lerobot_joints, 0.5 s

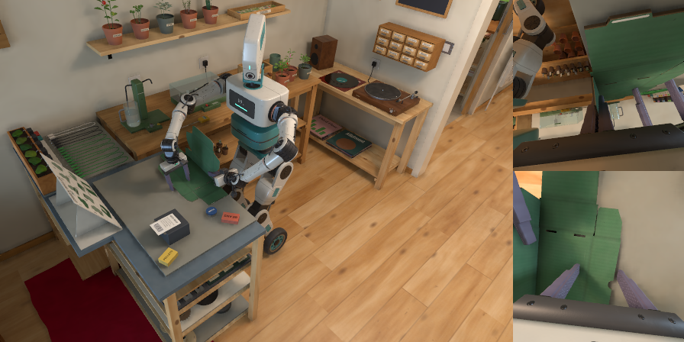R joints 90 -6 -112 38 -67 82 -48, 553 -10 32, -13 0 -99, 99 -2 -13, 90. L joints 99 45 -143 105 25 33 39, 394 51 53, -1 -91 -41, 100 -2 1, 3. Torso joints 337. Base. Camera 1265 1284 1307, -54 -55 -63, -74 67 5
{"right_j1.pos": 89.8, "right_j2.pos": -5.8, "right_j3.pos": -112.2, "right_j4.pos": 38.1, "right_j5.pos": -67.0, "right_j6.pos": 82.1, "right_j7.pos": -48.1, "right_grip.pos": 70, "left_j1.pos": 99.1, "left_j2.pos": 44.8, "left_j3.pos": -143.5, "left_j4.pos": 104.8, "left_j5.pos": 25.1, "left_j6.pos": 33.5, "left_j7.pos": 39.1, "left_grip.pos": 2, "t1.pos": 336.9, "forward.pos": 0.0, "left.pos": 0.0, "turn_left.pos": 0.0}

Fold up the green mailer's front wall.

{"right_j1.pos": 93.9, "right_j2.pos": 1.3, "right_j3.pos": -113.8, "right_j4.pos": 58.5, "right_j5.pos": -70.4, "right_j6.pos": 74.4, "right_j7.pos": -35.7, "right_grip.pos": 70, "left_j1.pos": 99.2, "left_j2.pos": 45.1, "left_j3.pos": -142.7, "left_j4.pos": 105.7, "left_j5.pos": 23.0, "left_j6.pos": 31.5, "left_j7.pos": 41.5, "left_grip.pos": 0, "t1.pos": 335.5, "forward.pos": 0.0, "left.pos": 0.0, "turn_left.pos": 0.0}
